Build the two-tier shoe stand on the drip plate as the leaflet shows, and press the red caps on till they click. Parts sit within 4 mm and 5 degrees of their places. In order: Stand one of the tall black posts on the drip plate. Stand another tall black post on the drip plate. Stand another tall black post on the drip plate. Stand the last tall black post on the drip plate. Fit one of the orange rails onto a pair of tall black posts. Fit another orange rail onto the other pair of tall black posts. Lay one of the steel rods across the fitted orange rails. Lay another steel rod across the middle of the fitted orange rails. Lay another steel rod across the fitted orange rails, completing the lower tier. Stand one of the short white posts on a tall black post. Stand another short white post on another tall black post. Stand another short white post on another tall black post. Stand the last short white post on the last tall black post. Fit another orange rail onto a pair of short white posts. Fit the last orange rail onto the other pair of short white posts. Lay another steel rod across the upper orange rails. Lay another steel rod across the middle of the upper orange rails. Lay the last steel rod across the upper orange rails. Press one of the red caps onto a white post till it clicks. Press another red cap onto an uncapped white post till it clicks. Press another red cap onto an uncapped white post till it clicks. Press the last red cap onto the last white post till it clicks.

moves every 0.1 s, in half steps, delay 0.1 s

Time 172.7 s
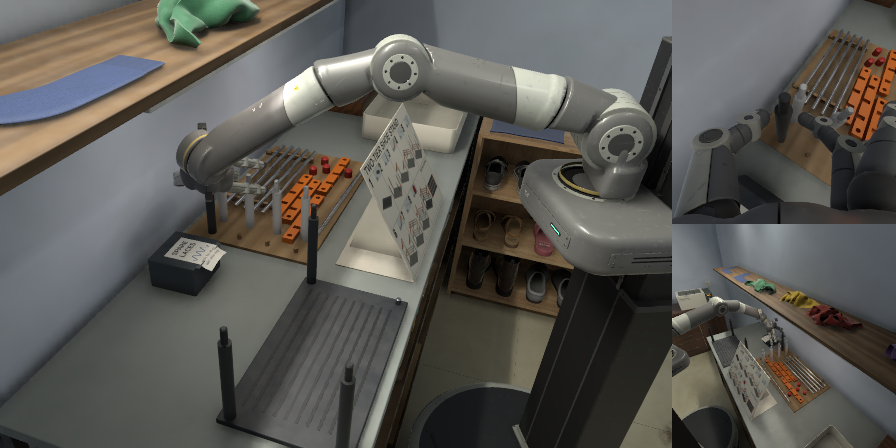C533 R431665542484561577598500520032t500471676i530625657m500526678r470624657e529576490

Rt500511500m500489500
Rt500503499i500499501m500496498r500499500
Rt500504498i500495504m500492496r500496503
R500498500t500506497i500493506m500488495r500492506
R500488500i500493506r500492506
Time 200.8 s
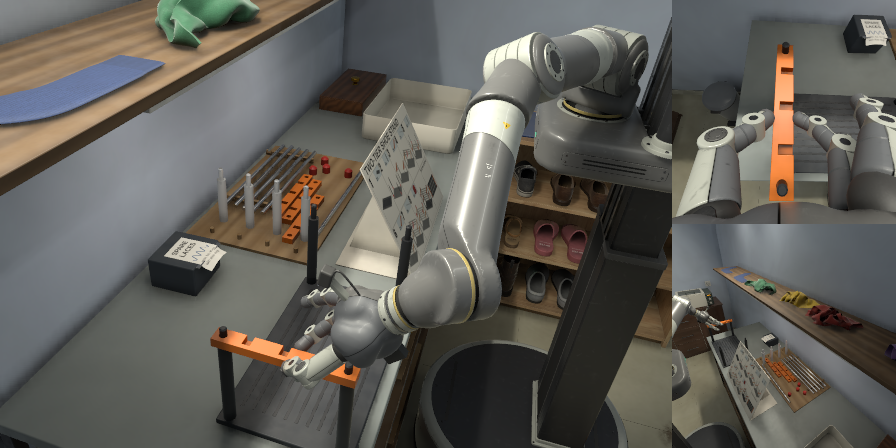C533 R493654395432570524533499594023t500475675i530595676m500522678r470594676e574567464

hold
Rt500505499m500493498
Rt500502499m500498499
R502498499t500499500m500501500
R504496498t500498500m500502500
R514486496t500496500m500503500
R524476494t500495500m500504500
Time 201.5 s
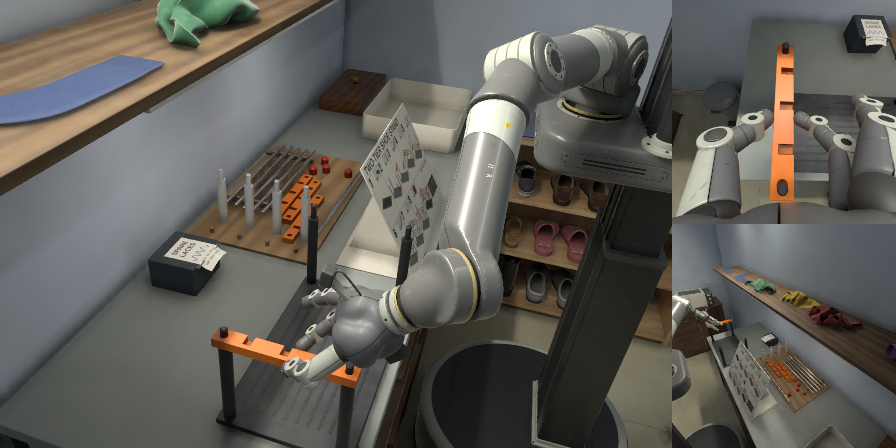C533 R494653395432570524533499594027t500473675i530594676m500524678r470594676e574566464

R531468491t500495500i500515492m500506500r500514493
R534464492i500519489r500520489
R529460502496502502500i500523485e498458514
R523462518492506501500t500498500i500516489r500518488
R510466544487508501500i500511492m500501500r500513490
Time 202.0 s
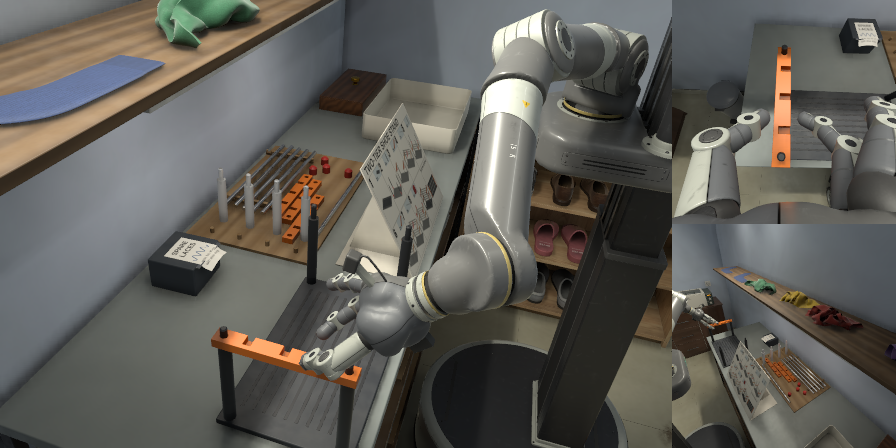C533 R502644394432570523533502594038t500468676i530615665m500530678r470612666e575555466

R500472564482508504500i500507495r500510492
R487478584477510503500
R480484598473514503500
R476492604473514503500i500501499
R474496605472514501500i500502498
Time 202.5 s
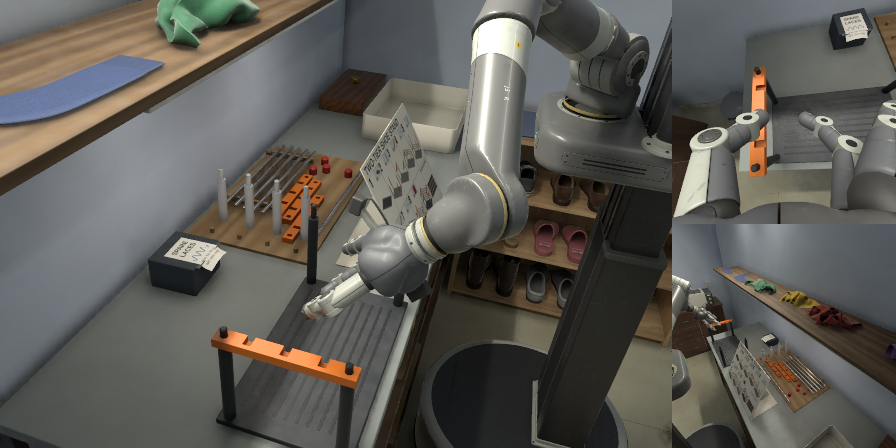C533 R499638415431571514542523588040t500467676i530623659m500530678r470624657e570532486

R476498604473512499500e488446586
R476502604473512499500e490452587
R476504604473512499500i500503497e495458583
R478504604473514499500e499462581
R479504606472514497500
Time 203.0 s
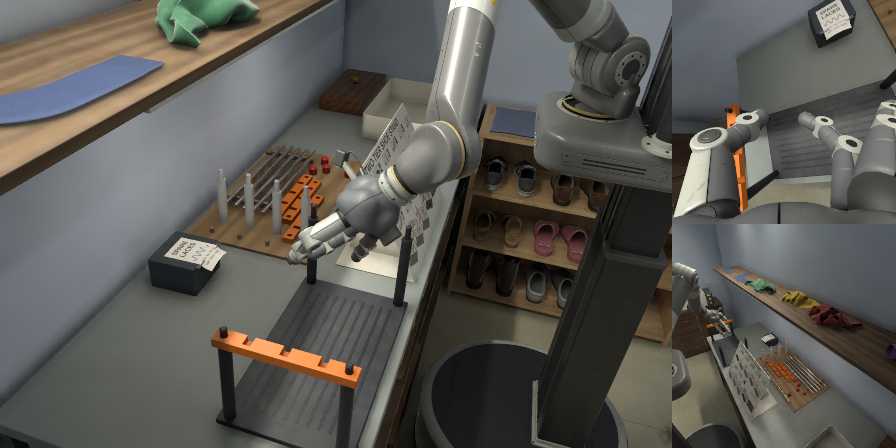C533 R493638443432573504551545573040t500467676i530622659m500530678r470624657e568519510

R479506606472512495500
R479504606473512494500
R480502605473512492500
R478496604474514490500
R471494602474514490500e511488589
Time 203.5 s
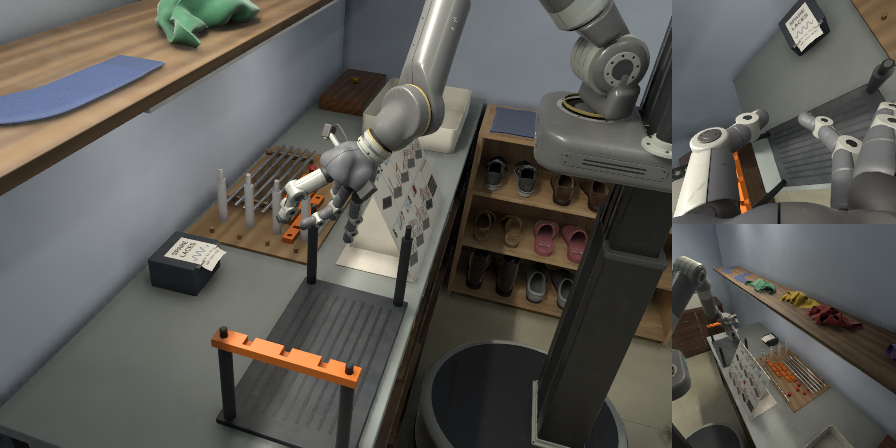C533 R487639472435576492562559552040t500467676i530622659m500530678r470624657e570512533

R460492598475512489500e509496586
R457496595475510487500e510500572
R465500594474512485500e512498556
R479506590476512484500
R490508568484508488500
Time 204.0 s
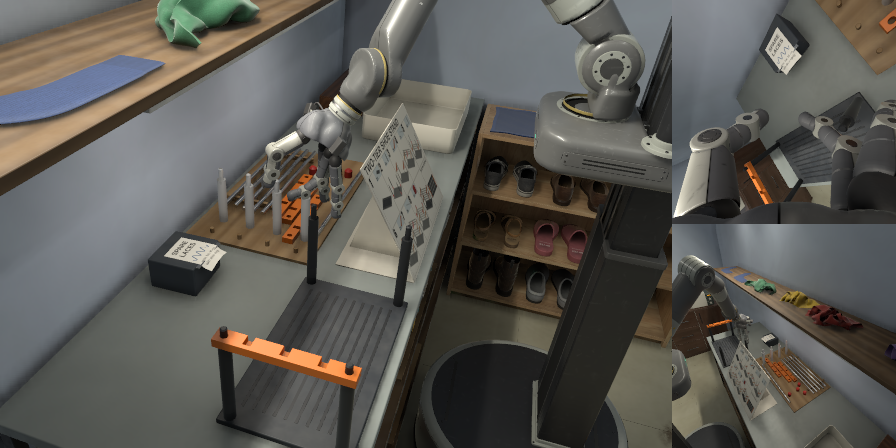C533 R478639498443580481575560529040t500467676i530622659m500530678r470624657e573511550

R496506541490506491500e509484461
R500504526492506492500e509482431
R501502526493504494500e507486436
R500502530493504494500e504494459
R501502532494504492500e500498480
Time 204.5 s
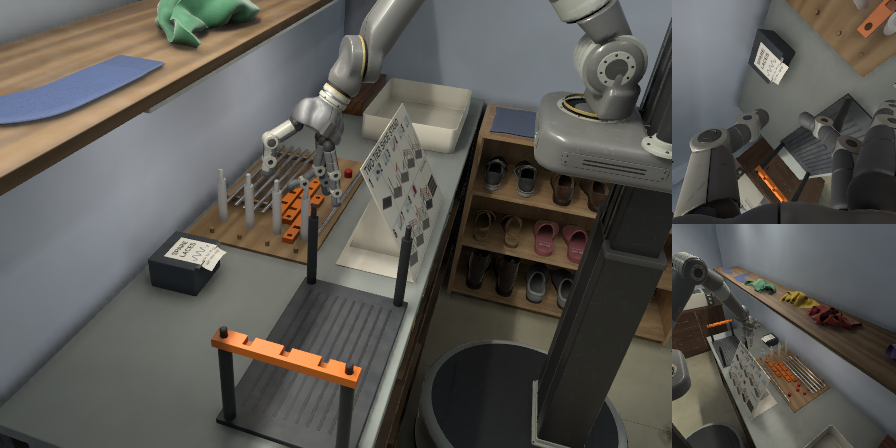C533 R477640509448582475580557519040t500467676i530622659m500530678r470624657e575507538

R503506542491506489500e496502491
R507512565486512482500e490508498
R511518585481516476500e484516509
R513520590480516474500e480522520
R519526588480516474500e475526528
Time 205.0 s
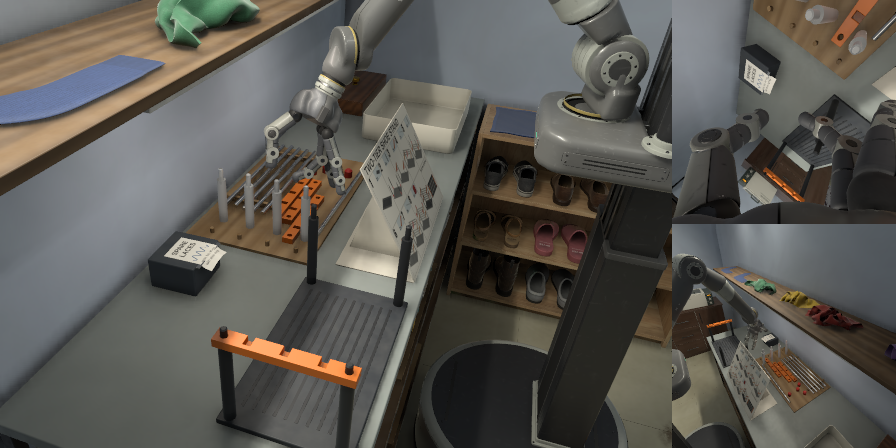C533 R479643526459586469590544503040t500467676i530622659m500530678r470624657e572510539

R522530584481518476500e472530536
R526538585479518477500e471538543
R530548583479518477500e470546550
R528554579481518476500
R521554572481516476500
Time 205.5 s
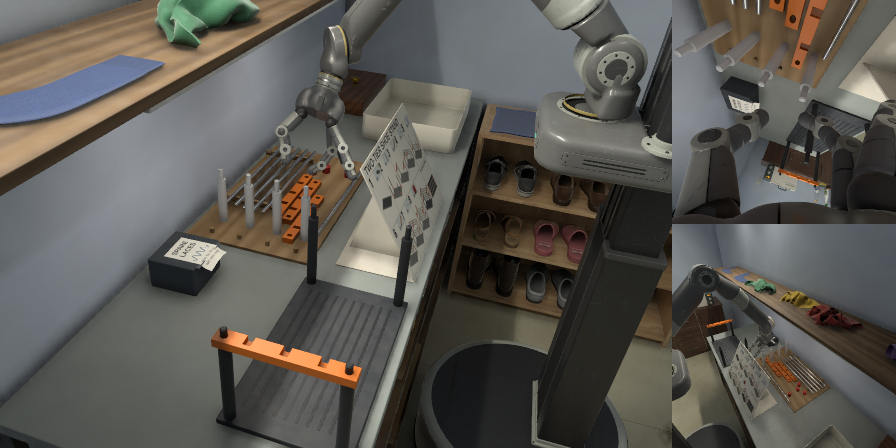C533 R487653549473586458596521480040t500467676i530622659m500530678r470624657e564521551

R515552563481512478500
R510546552485510480500
R507536541489508485500
R505524526492506492500
R503516516496504495500
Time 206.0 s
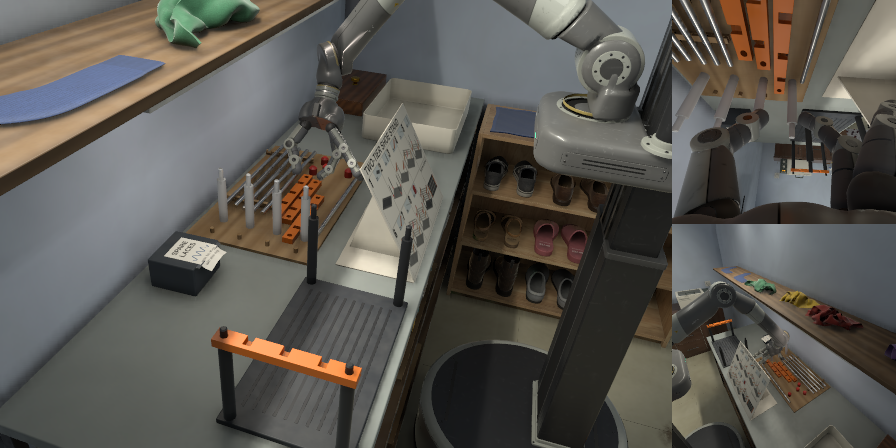C533 R490665563484584448595499469040t500467676i530622659m500530678r470624657e557536562

R501508508498502496500
R500504504499500498500
hold
hold
hold
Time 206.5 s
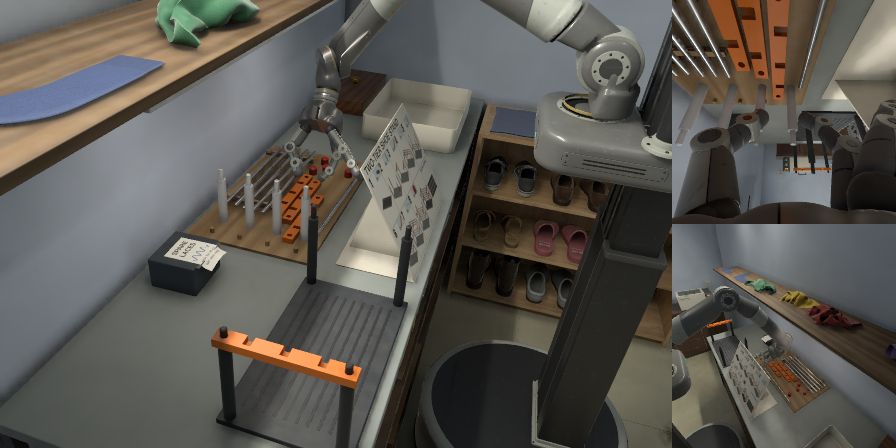C533 R490667565485583446595496468040t500467676i530622659m500530678r470624657e557538563

R499516498i500503498m500499500
R500536500t500504499i500501499m500493498r500498502
R500554500t500503500i500502498m500497500r500501500
R500562500t500504499i500500499m500494498r500499501
R500556500t500510498i500495504m500487496r500495504
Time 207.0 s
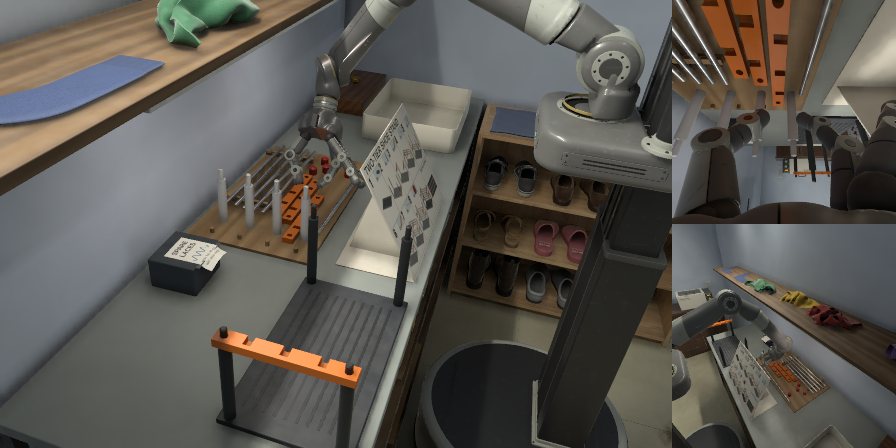C533 R490676565485583446595496468034t500469675i530624658m500526677r470625657e554546564

R501542502t500501500i500501499m500498500r500500499
R501526502t500506499i500497502m500492499r500501499
R502514499t500497501i500503497m500508503r500505496
R500504500t500497501i500503498r500505496
Rr500505496
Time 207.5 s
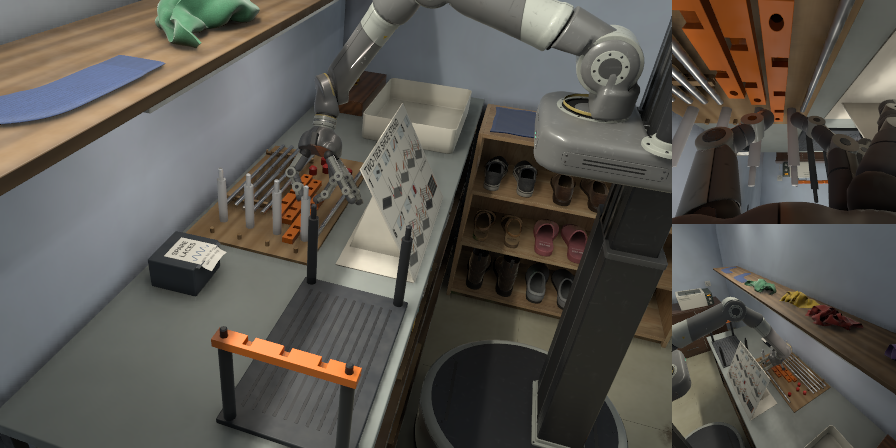C533 R490685565485583446595497468024t500474675i530622659m500521677r470620662e552551566

Rr500504496
hold
R500502500r500503497
R499514503r500505496
R501526506r500503497
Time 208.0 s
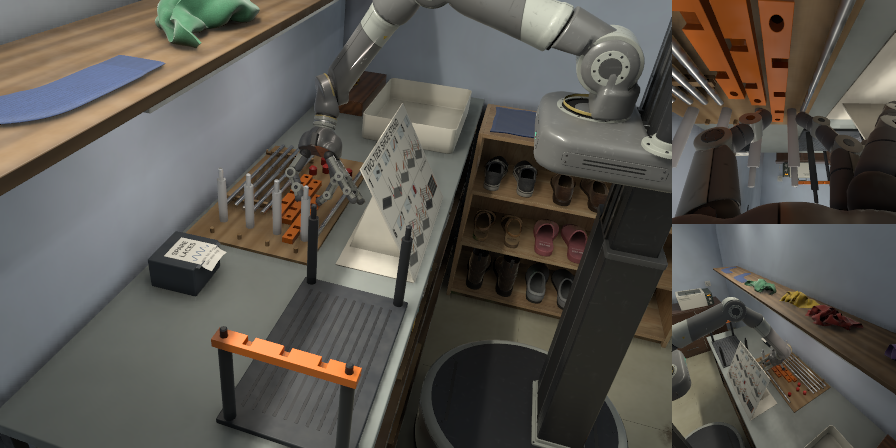C533 R490685565485583446595497468032t500471675i530625657m500527678r470621660e552552566

R502532510r500503497
R502530510500502500500r500501499
R502524504
R500518500
R495512502
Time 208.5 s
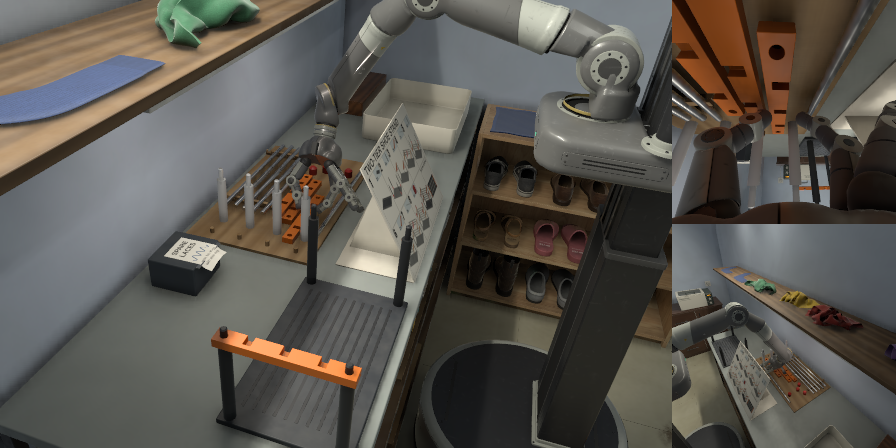C533 R491693567485583446594496467032t500472675i530625657m500527678r470625657e551558568

R491508504
R489508505
R491506504t500496502
R502506499t500495502
R512506497t500494503
